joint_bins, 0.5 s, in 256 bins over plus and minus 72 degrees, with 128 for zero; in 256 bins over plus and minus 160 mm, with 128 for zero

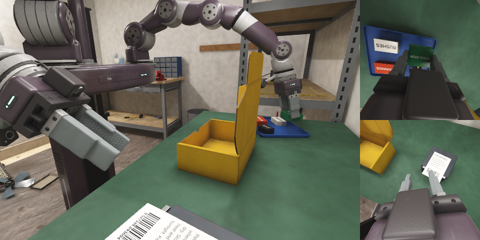R joints 51 32 22 123 -76 -49 -5, 396 -347 1016, 71 28 -65, 46 -88 12, 44. L joints 7 60 24 41 0 39 15, 652 260 938, 25 3 -97, 36 -93 7, 59. Torso joints 805. Base. Camera 582 -517 1126, -42 86 -29, 90 43 -2

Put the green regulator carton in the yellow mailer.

128 128 128 128 128 128 128 121 123 92 151 160 125 110 134 148 128 128 128 128
